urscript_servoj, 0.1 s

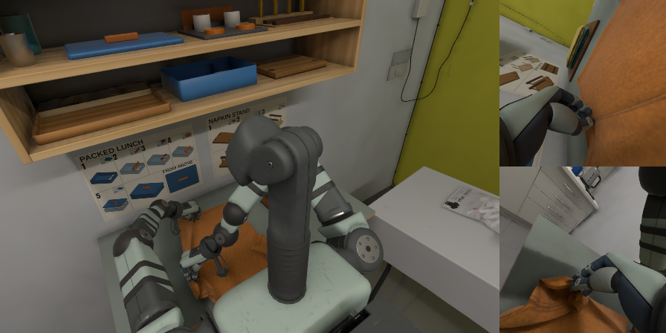R joints 131 3 55 125 19 20 -32, 367 105 83, 5 11 -99, 53 84 12, 0, tips 13 33 106, 18 45 106, 4 43 107, -11 38 103. L joints 97 4 33 47 -17 -34 -80, 661 -16 21, 27 -17 -95, -10 97 -20, 4, tips 13 -31 104, 18 -47 106, 3 -48 105, -11 -48 102. Torso joints 664. Base. Camera -167 189 800, 72 -42 -55, -53 -84 -6
servoj([2.2851, 0.0553, 0.9598, 2.1801, 0.3302, 0.3469, -0.5575]) # right
rq_move(255) # right
set_thumb([0.013, 0.033, 0.106]) # right
set_index([0.018, 0.045, 0.106]) # right
set_middle([0.004, 0.043, 0.107]) # right
set_ring([-0.011, 0.038, 0.103]) # right
servoj([1.7010, 0.0682, 0.5836, 0.8129, -0.2973, -0.5873, -1.3997]) # left
rq_move(241) # left
set_thumb([0.013, -0.031, 0.104]) # left
set_index([0.018, -0.047, 0.106]) # left
set_middle([0.003, -0.048, 0.105]) # left
set_ring([-0.011, -0.048, 0.102]) # left
set_torso([0.664])
set_base([0.000, 0.000, 0.0000])

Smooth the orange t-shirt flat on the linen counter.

servoj([2.2332, -0.0009, 0.9560, 2.1388, 0.3076, 0.3953, -0.5782]) # right
set_thumb([0.015, 0.056, 0.099]) # right
set_index([0.017, 0.035, 0.103]) # right
set_middle([0.004, 0.035, 0.103]) # right
set_ring([-0.011, 0.039, 0.102]) # right
servoj([1.7000, 0.0670, 0.5844, 0.8101, -0.2970, -0.5886, -1.3992]) # left
rq_move(240) # left
set_thumb([0.013, -0.030, 0.104]) # left
set_index([0.018, -0.048, 0.106]) # left
